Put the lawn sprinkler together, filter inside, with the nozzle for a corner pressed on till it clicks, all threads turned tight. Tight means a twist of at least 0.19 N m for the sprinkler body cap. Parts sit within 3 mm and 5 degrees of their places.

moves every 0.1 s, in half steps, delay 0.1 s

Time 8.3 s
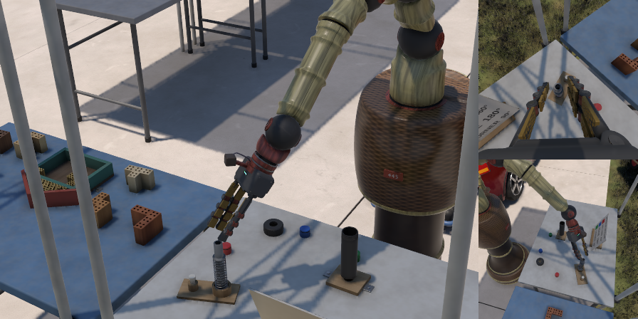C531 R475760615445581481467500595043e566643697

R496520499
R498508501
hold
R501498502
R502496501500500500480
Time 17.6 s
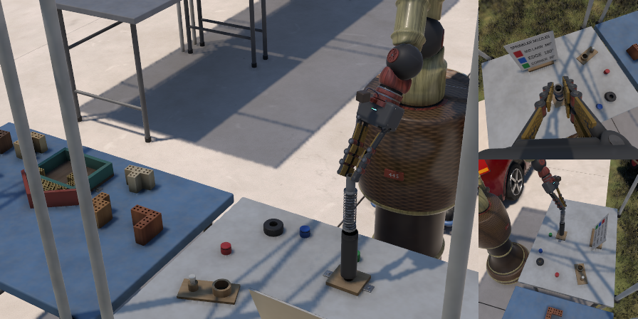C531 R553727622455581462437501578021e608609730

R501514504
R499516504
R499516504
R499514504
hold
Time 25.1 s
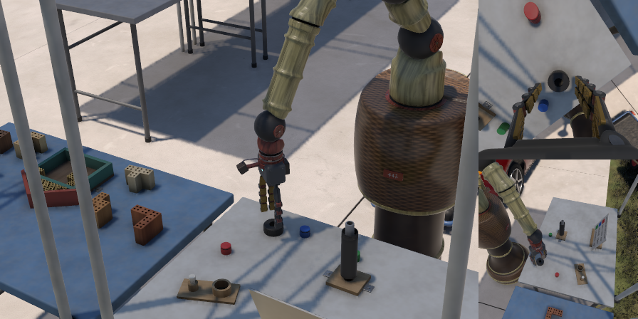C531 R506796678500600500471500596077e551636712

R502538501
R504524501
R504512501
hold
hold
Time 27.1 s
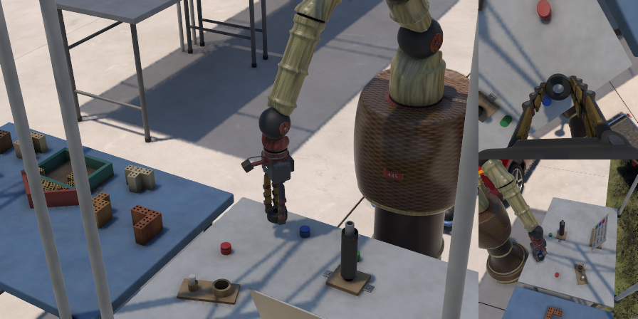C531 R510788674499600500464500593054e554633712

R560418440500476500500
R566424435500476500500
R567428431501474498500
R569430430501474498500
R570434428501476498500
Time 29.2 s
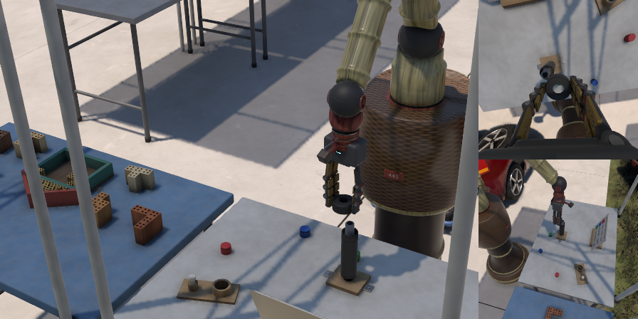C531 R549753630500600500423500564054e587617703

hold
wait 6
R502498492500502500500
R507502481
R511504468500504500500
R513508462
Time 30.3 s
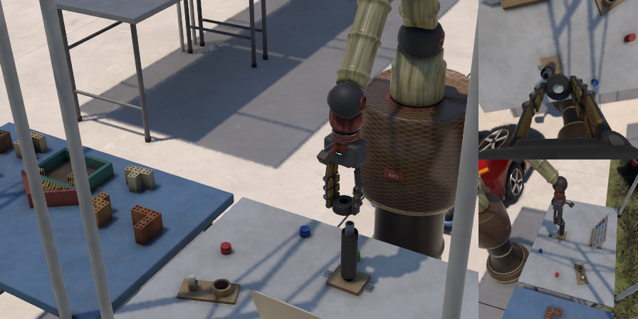C531 R549753629500600500424500565054e587617701

R509510469498504499500
R507516481
R504520493
R500522500
R499518504
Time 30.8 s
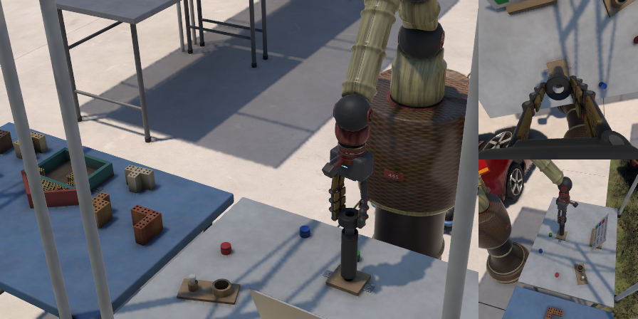C531 R552758621500600500426500567054e587622696

R498510501
R499504502
hold
hold
hold
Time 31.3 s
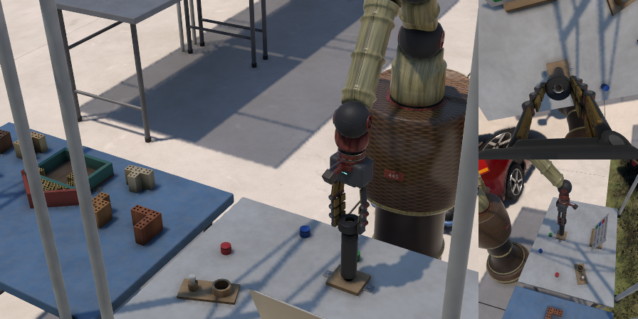C531 R552761621500600500426500567054e586623694

hold
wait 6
R499498504
R499502504
R499504504
R501506504
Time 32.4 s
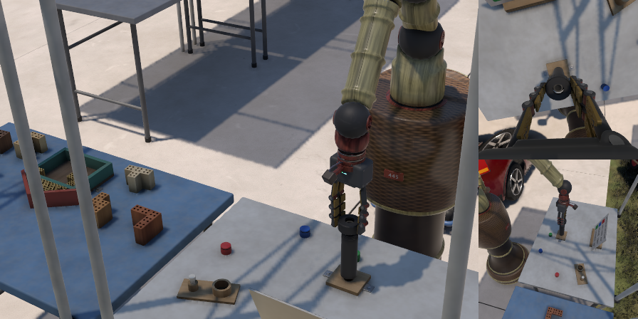C531 R552762621500600500426500567054e586624694

R501506504
R501508504
R499508504
R499510504
R499510504
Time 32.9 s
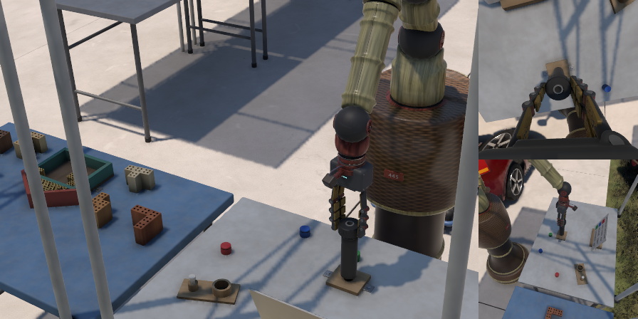C531 R552765621500600500426500567054e585625693

R499508502
R499504502
hold
R499500502500500500500
hold
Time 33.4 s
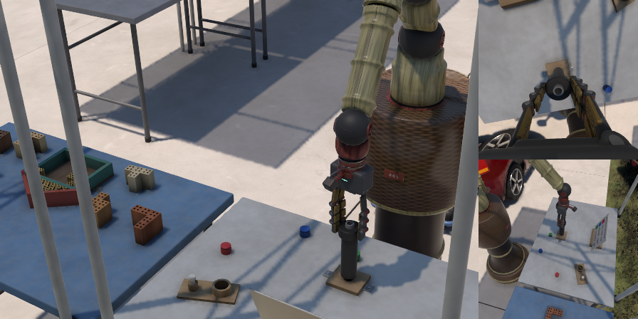C531 R552766621500600500426500567054e585626692

hold
R498500501500532500500
R498500501500568500500
R498500501500596500500
R498500501500610500500
R498500501500616500500
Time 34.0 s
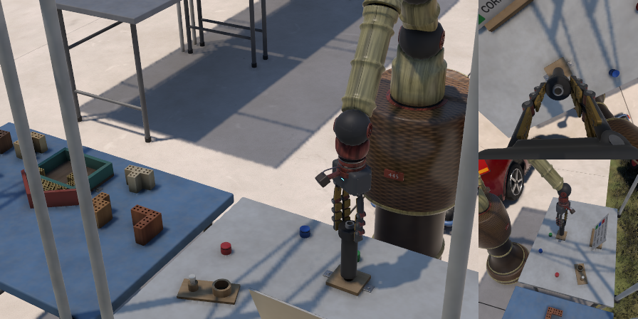C531 R552766621500600500459500591054e585626692

R499500502500616500500
R499500502500616500500
R499500502500618500500
R499500502500618500500
R499500502500618500500
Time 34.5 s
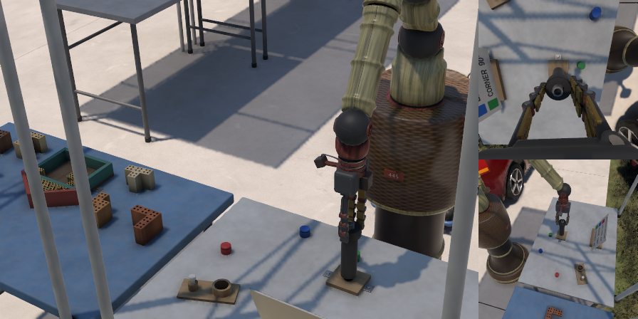C531 R552767621500600500559500581054e585626692

R499500502500618500500
R499500502500616500500
R499500502500616500500
R499500502500618500500
R499500502500618500500
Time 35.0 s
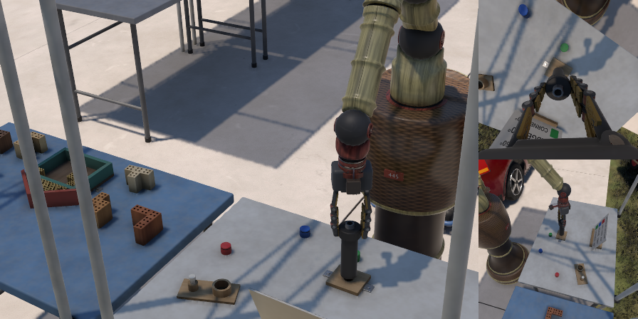C531 R552767622499600500599500489054e585626692

R498500501500618500500
R498500501500618500500
R498500501500616500500
R498500501500616500500
R498500501500618500500
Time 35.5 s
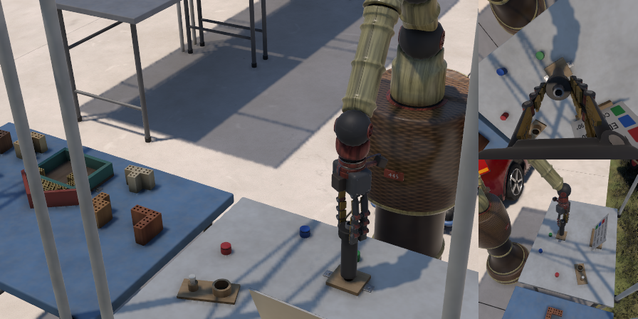C531 R552767622500600500539500408054e585627692

R498500501500618500500
R498500501500618500500
R498500501500618500500
R498500501500618500500
R498500501500616500500
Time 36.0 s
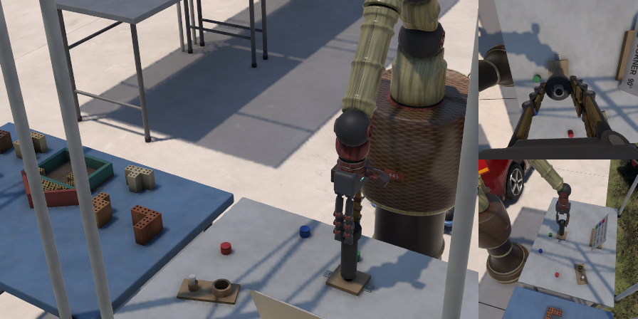C531 R552767622500600500438500421054e585627692

R498500501500614500500
R498500501500604500500
R498500501500586500500
R498500501500550500500
R498500501500520500500
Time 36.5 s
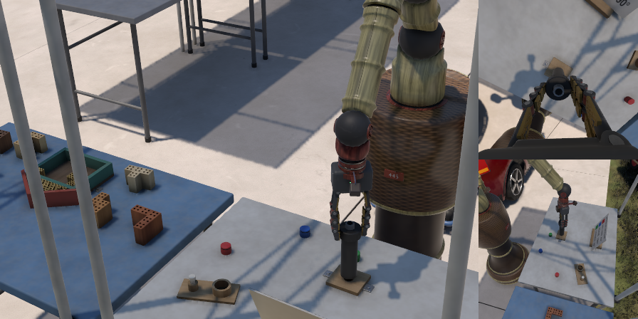C531 R552767621500600500400500504054e585627692

hold
hold
R498500501500500500512
hold
hold
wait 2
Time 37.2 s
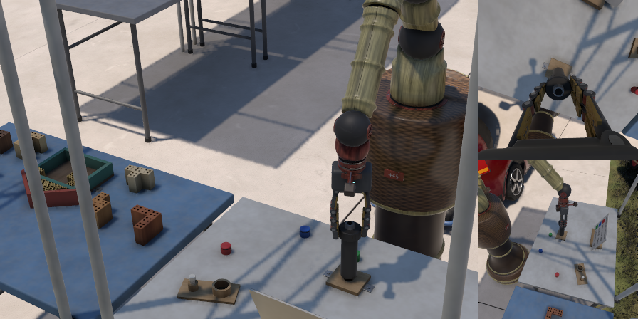C531 R552767621500600500401500513055e585627692

hold
hold
hold
R501496504500494500500
R499496504500466500500
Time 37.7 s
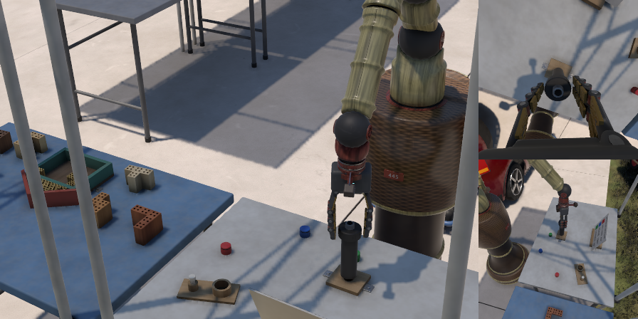C531 R552767621500600500401500512066e585627692

R499498502500434500500
R499496502498408499500
R501496504498392499500
R499496504500384500500
R499496504500382500500
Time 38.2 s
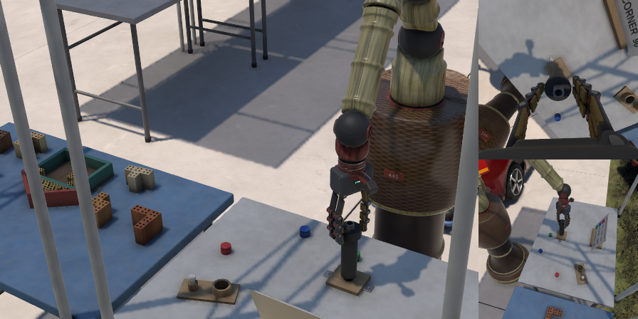C531 R552767621500600500418500443066e585627693

R499496502500382500500
R499496504500382500500
R499498504500382500500
R499496504500384500500
R499496502500384500500
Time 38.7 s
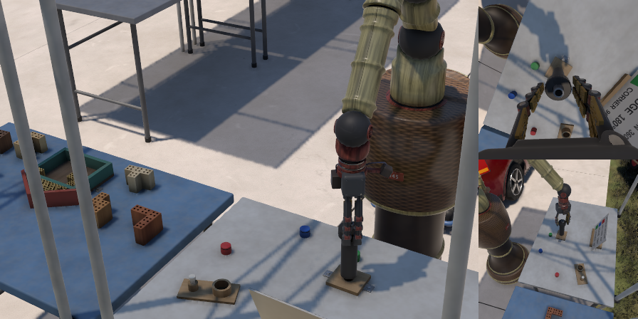C531 R552768621499600500512500401066e585627693

R499496502500382500500
R499498504501382498500
R499498504501382498500
R499496502500382500500
R501496502498382499500
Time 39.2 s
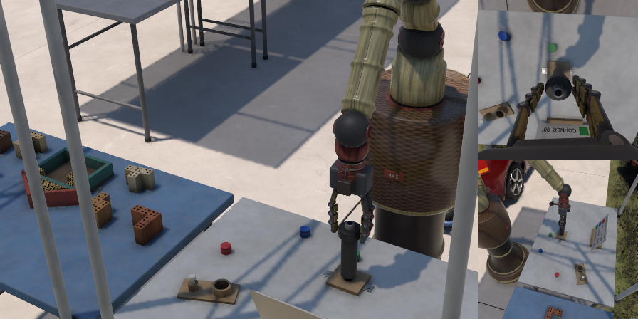C531 R552767621500600500593500464066e585627692

R501496504498384499500
R499496504500384500500
R498496501500382500500
R499498502500384500500
R499498504498398499500
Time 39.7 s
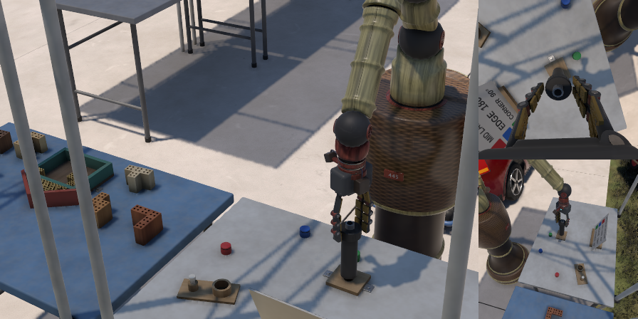C531 R552767621500600500576500565066e585627693

R499496504498416499481
R499494504500450500500
hold
R499498502500498500500
R499498502
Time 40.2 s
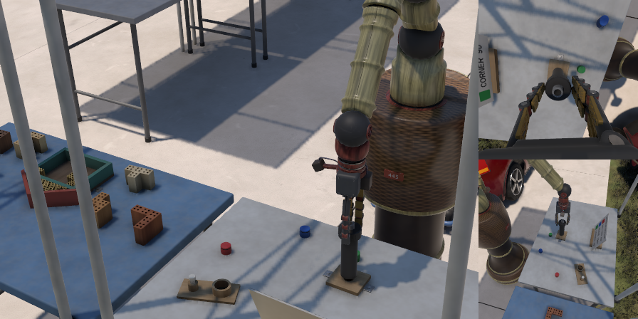C531 R552767622500600500535500593059e585627693

hold
hold
R499496502500500500492
R499496502500506500500
R499496502500534500500
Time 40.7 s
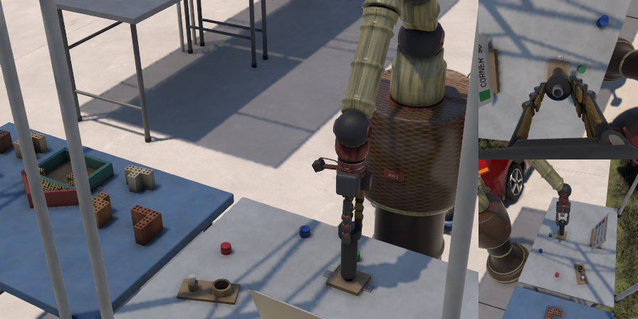C531 R552767621500600501536500593054e585627693

R499498502500566500500
R499498502500594500500
R499498502500608500500
R499498502500616500500
R499498502500618500500
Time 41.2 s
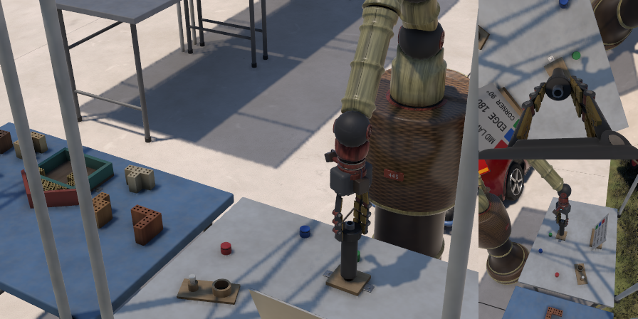C531 R552767622500600500589500545054e585627693

R499498502500618500500
R499498502500618500500
R499498502500618500500
R499498502500618500500
R499498502502616501500
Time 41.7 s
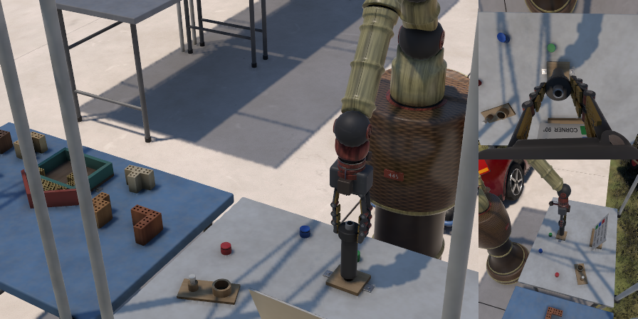C531 R552767622500600500582500442054e585627693

R499498502502616501500
R498498501500618500500
R498498501500618500500
R498498501502618501500
R498498501502618501500
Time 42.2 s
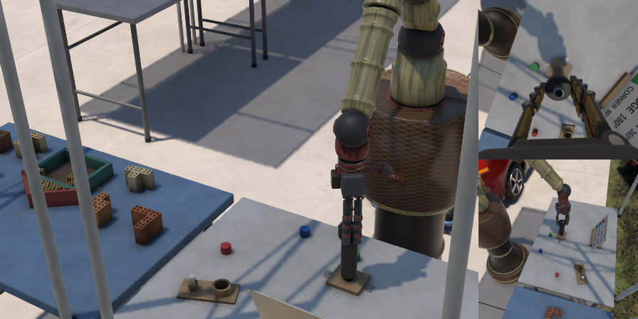C531 R552768622500600500489500401054e585627693

R498498501502618501500
R498498501502618501500
R499498502502618501500
R499498504500614500500
R499498504501602498500
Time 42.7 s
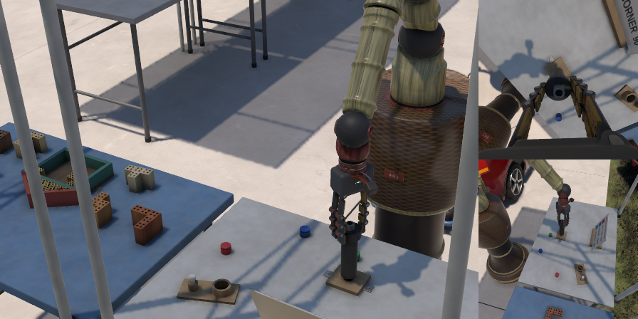C531 R552768621499600500407499463054e585627693

R499496504501586498500
R499496504501550498500
R499496504501518498500
hold
hold
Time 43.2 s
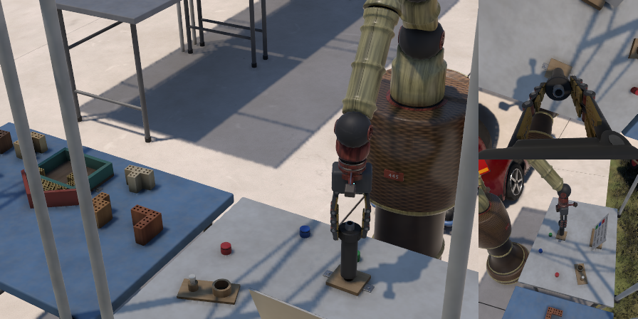C531 R552768621499600500401499513054e585627693

R499496504501500498512
hold
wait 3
R499498502500500500500
R499498502500494500500
R499496502500466500500
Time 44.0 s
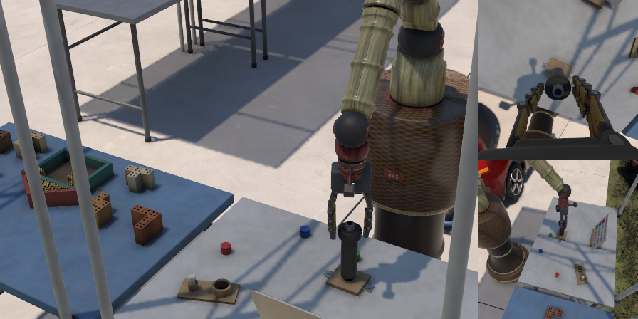C531 R552768622500600500401500513066e585628693

R499496502500434500500
R499496502498408499500
R501496502498392499500
R499496504500384500500
R499496504500382500500
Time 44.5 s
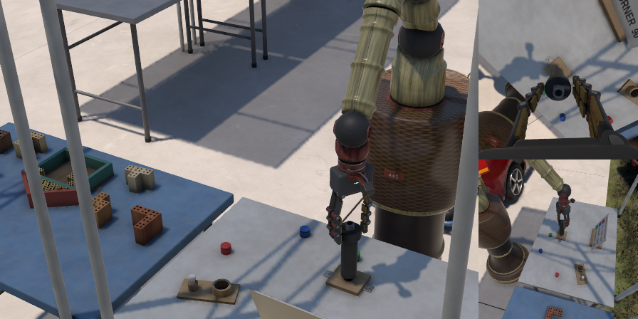C531 R552768621500600500412500452066e585627693

R499498504500382500500
R499498502500382500500
R499498504500382500500
R499496504500382500500
R499496504500384500500
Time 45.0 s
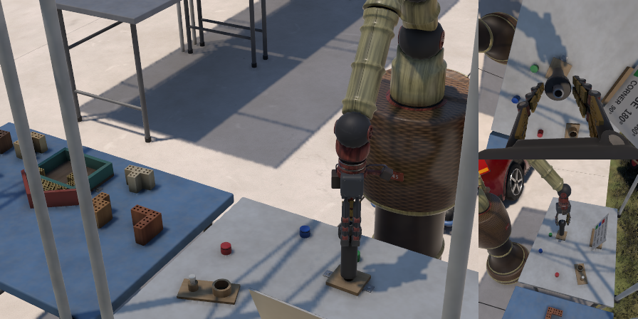C531 R552768621500600500502500400066e585628693

R499496502500384500500
R499496502501382498500
R499496502501382498500
R499498504500382500500
R501498504498382499500
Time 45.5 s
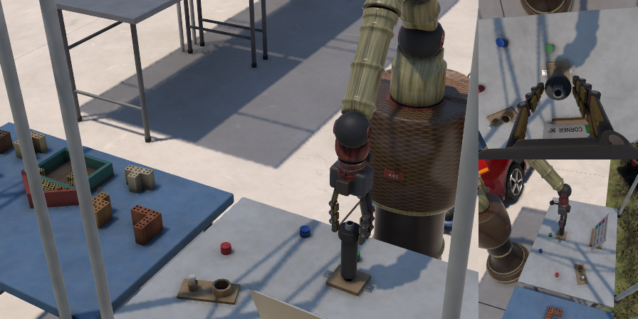C531 R552768621500600500589500454066e585628693

R501496504498384499500
R499496502500384500500
R499496502500382500500
R499498502500384500500
R499496504498398499500
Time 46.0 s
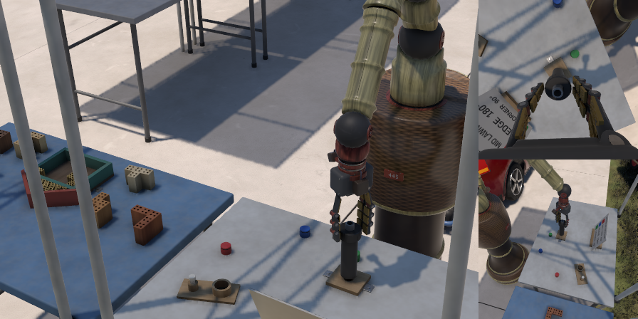C531 R552768621500600500583500556066e585628693

R499496504498416499481
R499496504500450500500
R499498502500482500500
hold
hold
